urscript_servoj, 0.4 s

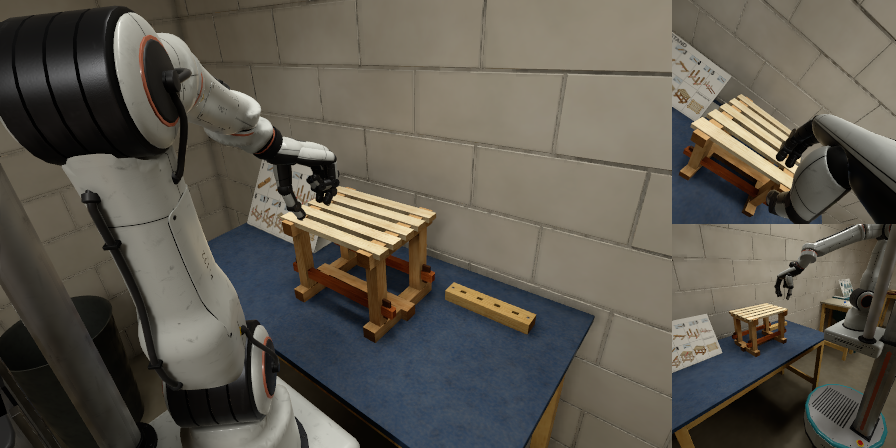R joints -46 -15 127 -60 52 59, 464 265 411, 12 -1 -99, 99 0 12, 51, tips 21 30 176, 33 102 178, 9 103 178, -14 57 94, -30 55 85. Torso joints 588. Base. Camera -75 -380 804, 60 64 -47, 69 -72 -10
servoj([-0.7983, -0.2584, 2.2116, -1.0419, 0.9058, 1.0310])
rq_move(160)
set_thumb([0.021, 0.030, 0.176])
set_index([0.033, 0.102, 0.178])
set_middle([0.009, 0.103, 0.178])
set_ring([-0.014, 0.057, 0.094])
set_little([-0.030, 0.055, 0.085])
set_torso([0.588])
set_base([0.000, 0.000, 0.0000])

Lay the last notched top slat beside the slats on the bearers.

halt
